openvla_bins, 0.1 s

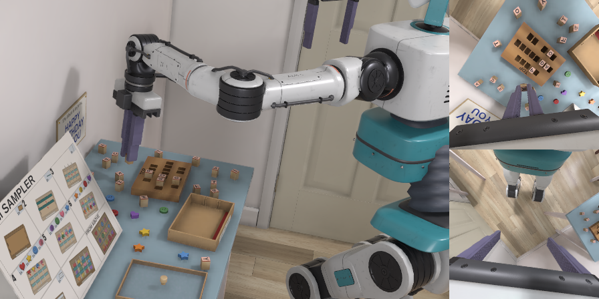R 276 -295 1804, -12 88 45, -80 18 -57, 128. L -224 9 1562, -18 90 40, 63 42 -66, 16. Base. Camera 817, 12 -88 -45

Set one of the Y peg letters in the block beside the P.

128 128 128 128 128 128 255 136 131 125 137 98 110 0 128 128 128
